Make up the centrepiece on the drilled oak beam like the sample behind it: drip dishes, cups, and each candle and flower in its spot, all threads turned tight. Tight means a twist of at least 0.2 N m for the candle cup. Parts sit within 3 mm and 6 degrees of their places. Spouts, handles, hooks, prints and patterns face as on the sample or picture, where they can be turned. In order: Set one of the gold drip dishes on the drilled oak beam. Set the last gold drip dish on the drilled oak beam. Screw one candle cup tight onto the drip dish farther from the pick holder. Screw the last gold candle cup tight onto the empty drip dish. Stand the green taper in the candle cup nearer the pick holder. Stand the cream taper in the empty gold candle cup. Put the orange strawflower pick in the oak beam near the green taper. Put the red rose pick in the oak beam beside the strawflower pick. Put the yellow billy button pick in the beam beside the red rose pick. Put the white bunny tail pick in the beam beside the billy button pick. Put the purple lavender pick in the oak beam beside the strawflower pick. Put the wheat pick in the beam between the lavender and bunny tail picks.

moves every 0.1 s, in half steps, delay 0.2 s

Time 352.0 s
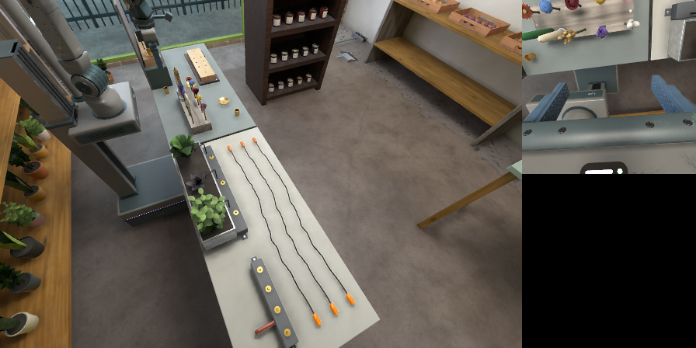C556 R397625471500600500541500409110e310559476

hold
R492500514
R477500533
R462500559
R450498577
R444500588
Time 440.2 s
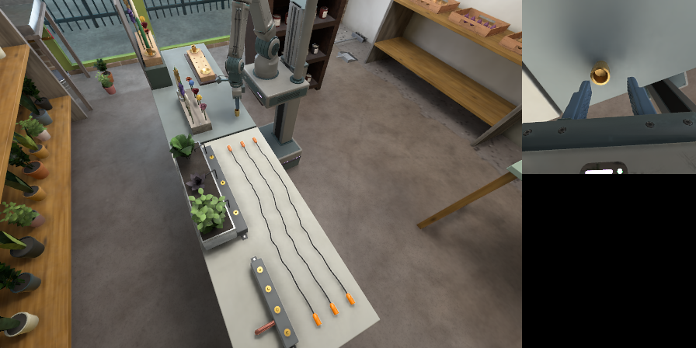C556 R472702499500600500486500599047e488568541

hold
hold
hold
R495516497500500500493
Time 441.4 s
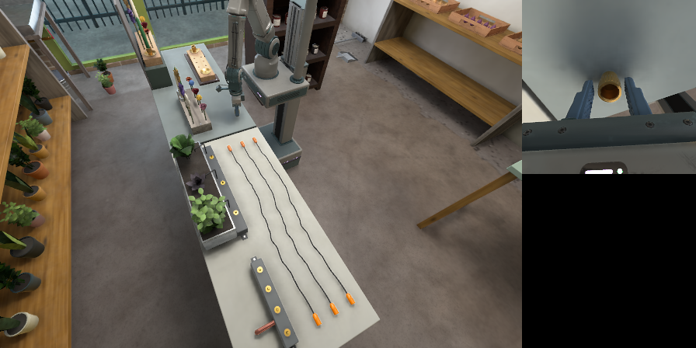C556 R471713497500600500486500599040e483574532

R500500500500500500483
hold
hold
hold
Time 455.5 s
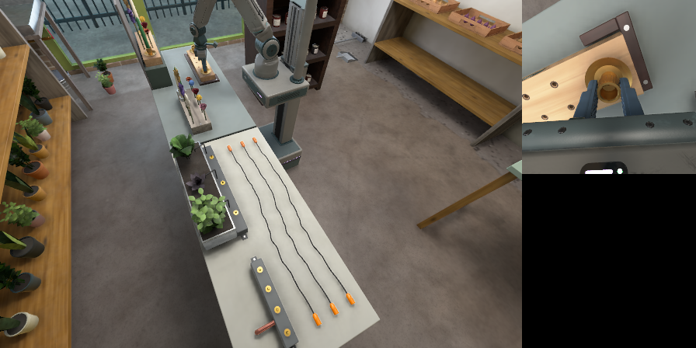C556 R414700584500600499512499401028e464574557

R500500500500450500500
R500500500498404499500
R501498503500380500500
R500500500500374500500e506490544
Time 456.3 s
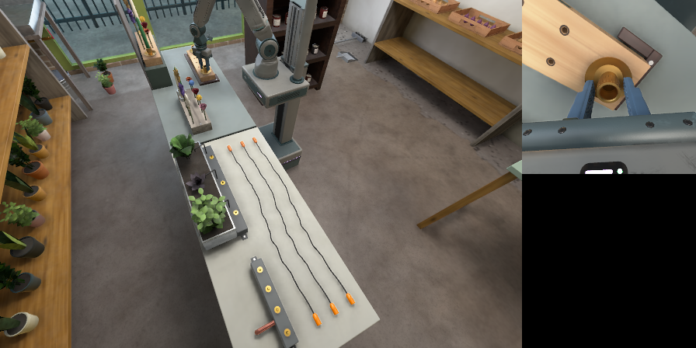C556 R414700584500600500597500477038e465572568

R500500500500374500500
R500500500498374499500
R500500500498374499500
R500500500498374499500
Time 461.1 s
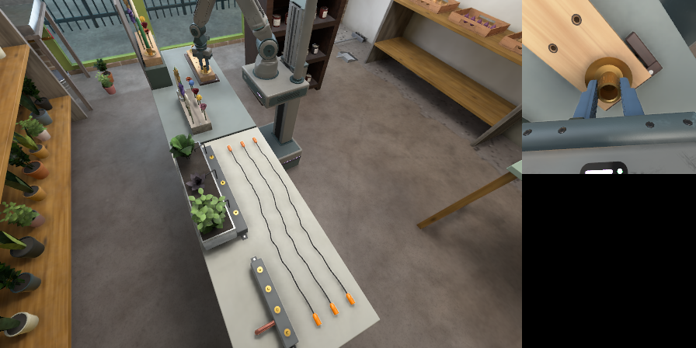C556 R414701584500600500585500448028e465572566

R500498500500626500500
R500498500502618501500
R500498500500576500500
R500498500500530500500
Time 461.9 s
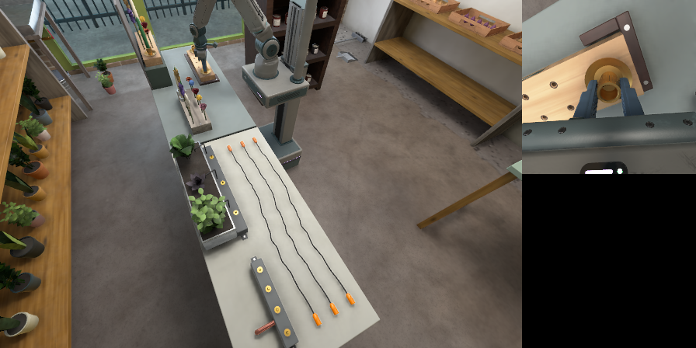C556 R414701584500600500512500401028e463574557

R500500500
hold
R500502500501474498500
R500500500501426498500
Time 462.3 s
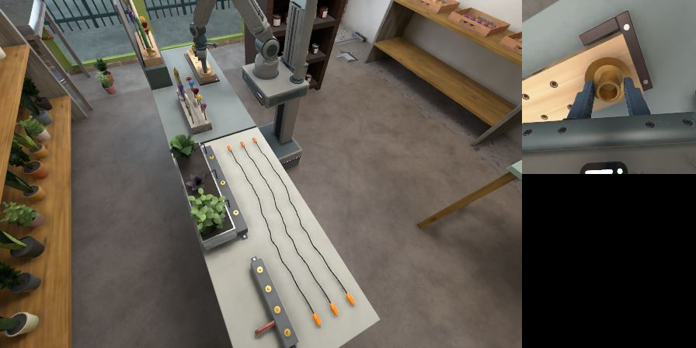C556 R414701584500600500512500401038e463574557

R500500500500388500500
R502500501500376500500
R502500501498374499500
R500500500498374499500e505492545
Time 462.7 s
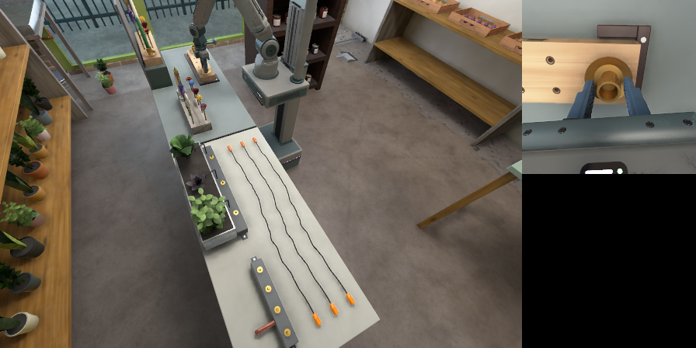C556 R414701584500600500571500429038e464573562

R499498502498374499500
R500498500500374500500
R500500500500374500500
R500500500500374500500
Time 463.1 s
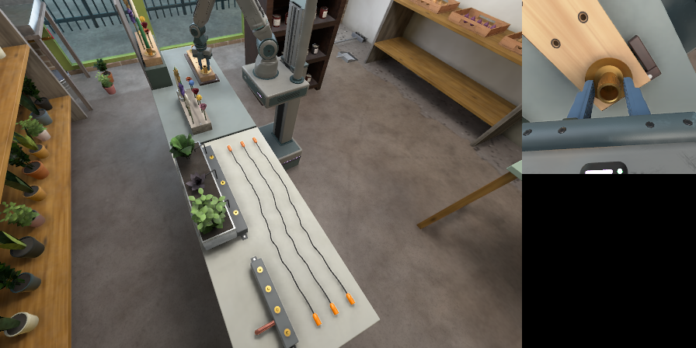C556 R414701584500600500598500522038e465572570

R500500500499374497500
R500500500499374497500
R500500500498374499500
R502500501500374500500
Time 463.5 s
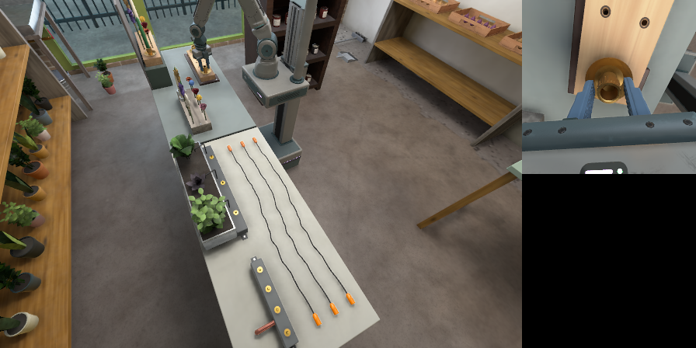C556 R414701584500600500554500584038e466571577

R500500500500374500500
R501500498500374500500
R500500500498374499500e503504542
R502500501498374499500
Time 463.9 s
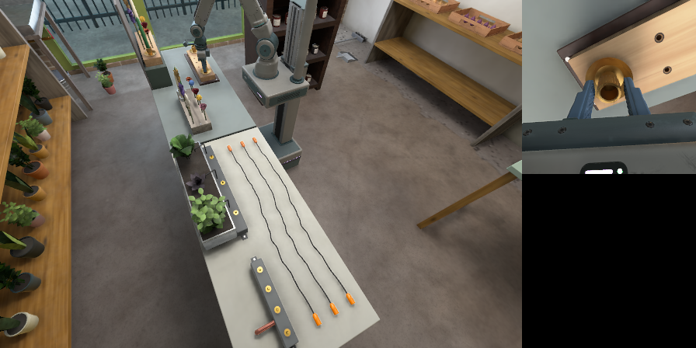C556 R414701584500600500468500595038e466571583

R500500500500374500500
R500500500500374500500
R500500500500374500500
R500500500500374500500
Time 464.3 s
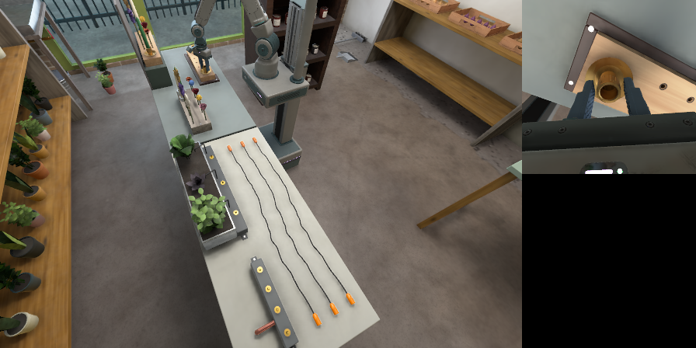C556 R414701584500600500406500534038e467572591

R500500500500374500500
R501500498498374499500e500514549
R500500500498374499500
R499500502500374500500
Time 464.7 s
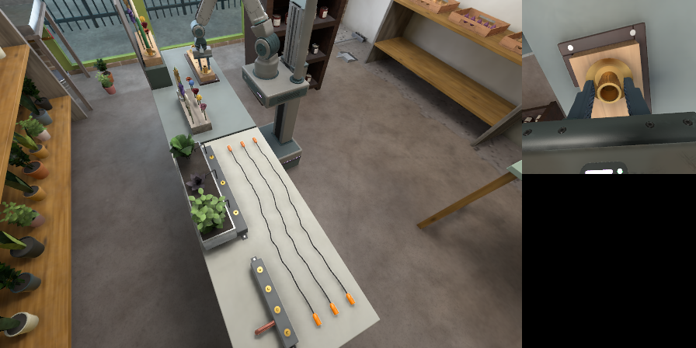C556 R414700584500600500414500448038e468574600

R500500500500402500500
R501500498500450500500
R500500500500486500485
R500500500
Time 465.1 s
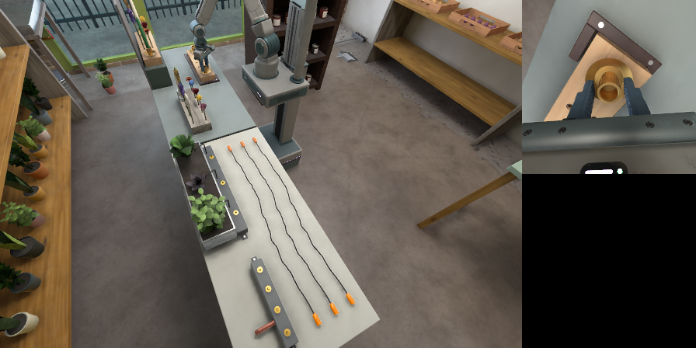C556 R414700584500600500465500406038e468577607

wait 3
R500500500500500500500
hold
hold
R500500500500550500500
R500500500500600500500
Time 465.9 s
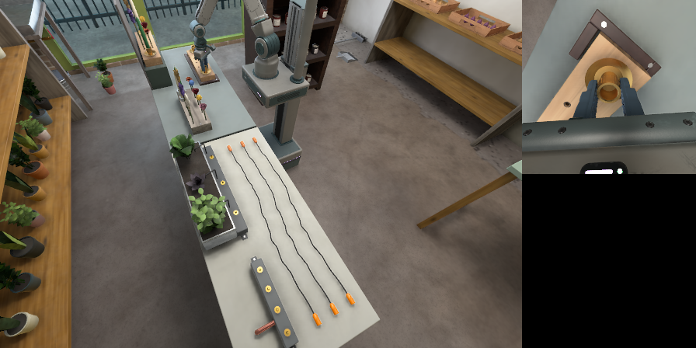C556 R414700584500600500465500406028e468577607

R500500500500624500500
R500500500500626500500
R500500500502626501500
R500500500502626501500
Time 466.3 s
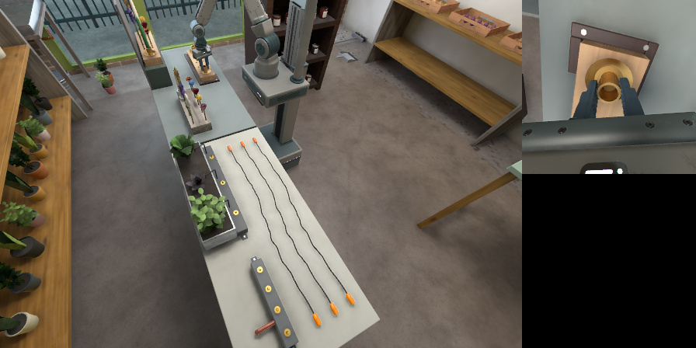C556 R414700584500600500410500457028e467574599

R500500500502626501500
R500500500502626501500
R500500500502626501500e498496468
R500500500503626499500
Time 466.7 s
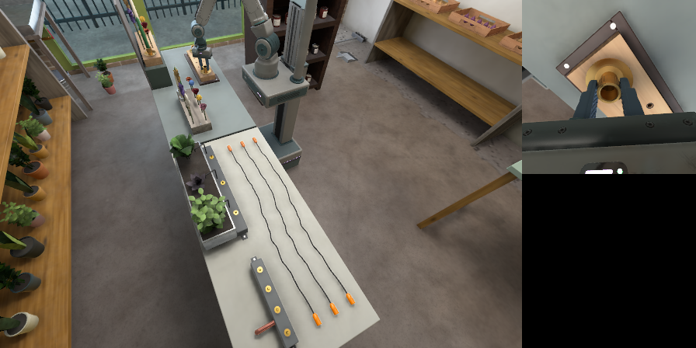C556 R414701584500600500406500534028e467572590

R500500500503626499500
R500500500503626499500
R500500500503626499500
R500500500503626499500
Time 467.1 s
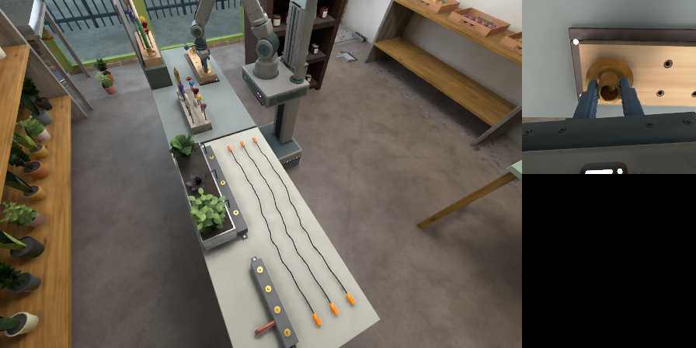C556 R414701584500600499467500595028e466571584

R500500500503626499500
R500498500503626499500
R500498500503626499500
R500498500503626499500
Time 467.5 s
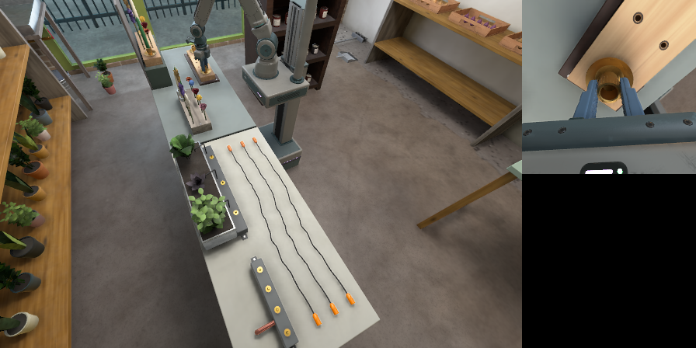C556 R414701584500600499553501585028e466571577

R500498500503626499500
R500498500501626498500
R500498500502626501500
R500498500502626501500e495504469
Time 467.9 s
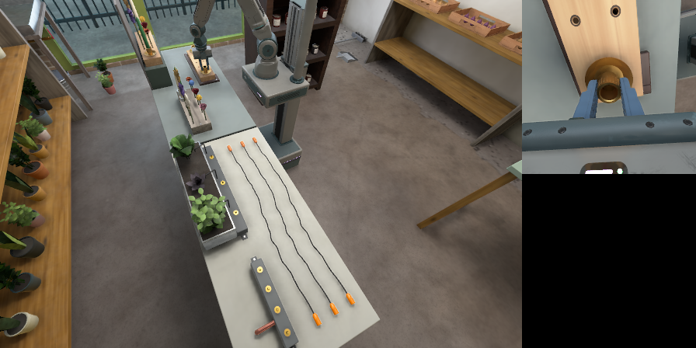C556 R414701584500600500599500511028e465572569

R500498500500626500500
R500498500500626500500
R500498500502626501500
R498498499502618501500
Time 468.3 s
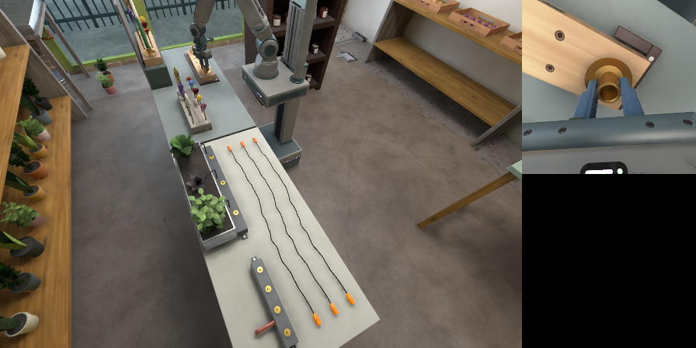C556 R414701584500600500571500430028e464573563

R500498500502578501500
R500498500502534501500
hold
hold
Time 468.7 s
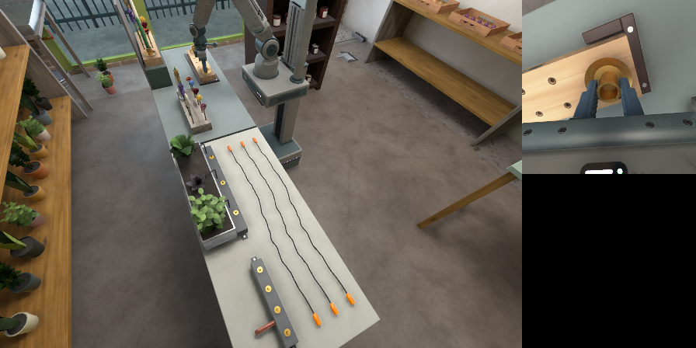C556 R414701584500600500515500401028e463574557

R500498500500506500513
hold
hold
hold
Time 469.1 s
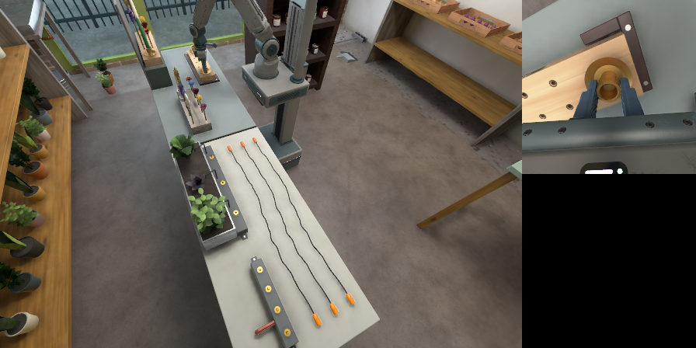C556 R413701584500600500513500401041e463574557

hold
hold
hold
R502476501
R499450497500496500493
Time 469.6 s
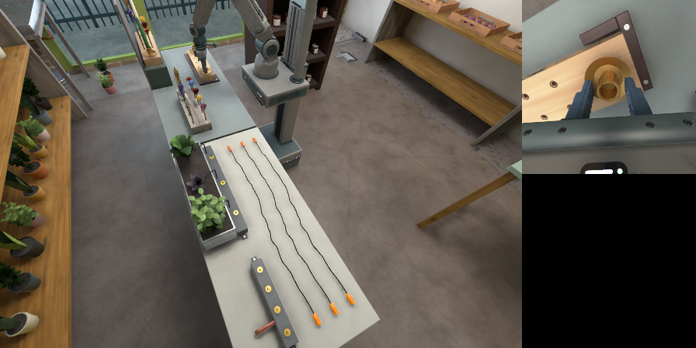C556 R414701584500600500512500401041e463574557

R493432481500480500500
R486430461500462500500
R476432439500450500500
R471434424500444500500
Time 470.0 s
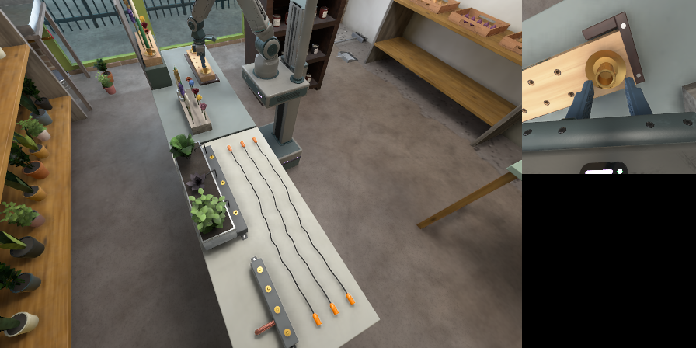C556 R412687578500600500529500404034e472569557

R467440412500440500500
R467444405500440500500
R470450404500440500500
R471450405500442500500
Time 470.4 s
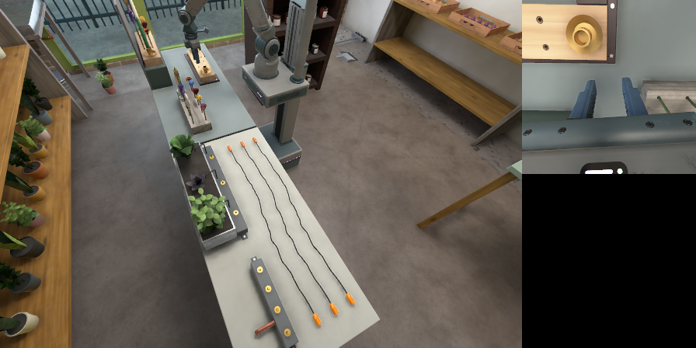C556 R405675560500600500566500425034e478567555

R470448407498442499500
R467444407498442499500
R466444409500442500500
R468446410500446500500
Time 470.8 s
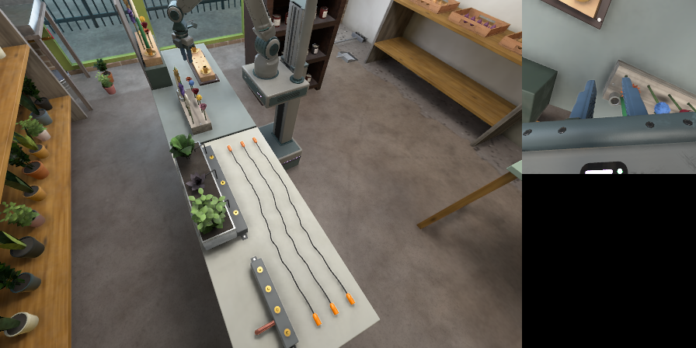C556 R400665544500600500588500453034e478568552

R470456411500466500500
R474472416
R481488435
R488496458
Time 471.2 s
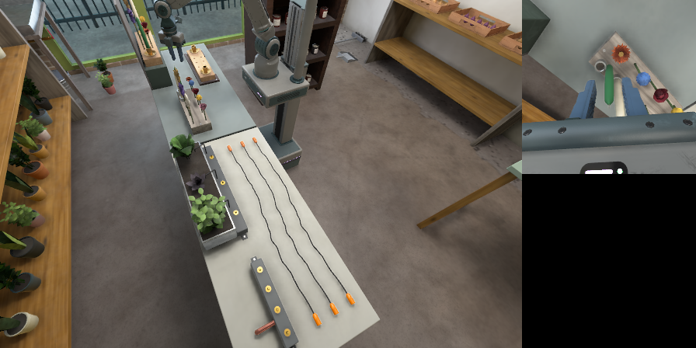C556 R393656526500600500597500477034e475571546

R495498481
hold
hold
R500500500
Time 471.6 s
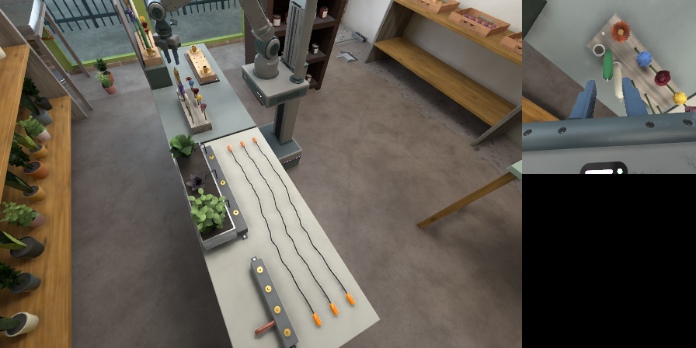C556 R392655520500600500597500477034e473572544

R499504502500500500497
R497518501
R499534502500500500497
R499544502
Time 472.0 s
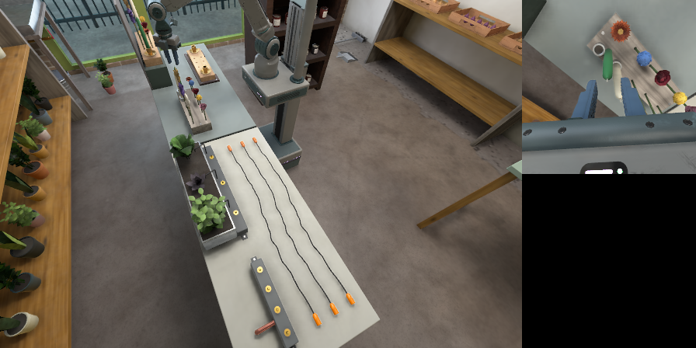C556 R392657520500600500597500477031e473573543

R499546502
R499544502
R499540502
R499532502
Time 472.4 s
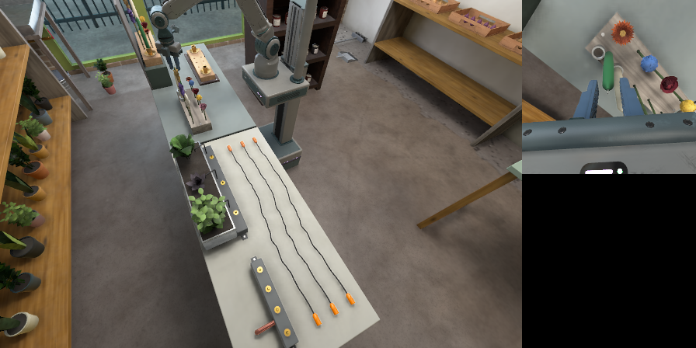C556 R392667520500600500597500477028e471574542

R499526502
R500514500
R500504500
hold
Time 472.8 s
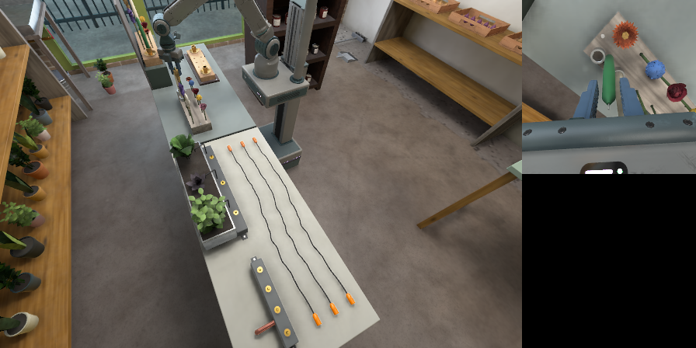C556 R391671520500600500597500477028e469576541

R500500500500498500497
hold
R500500500500500500497
hold
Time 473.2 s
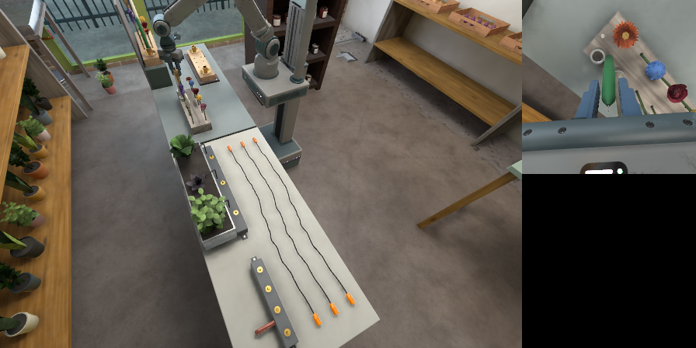C556 R391671520500600500597500478021e469576541

R500500500500500500497
hold
R500500500500500500497
hold
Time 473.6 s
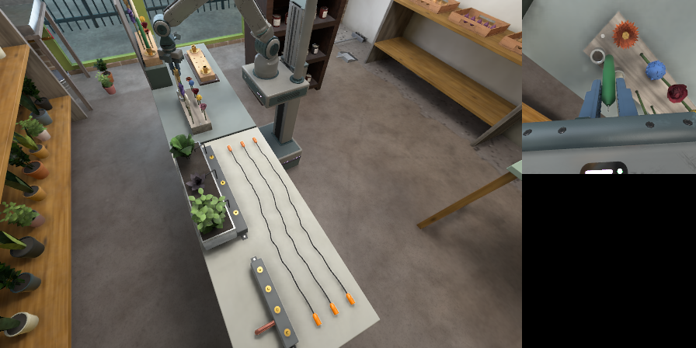C556 R391671520500600500597500477018e469576541

R499500502500500500497
hold
R500500500500500500497
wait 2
R500480500
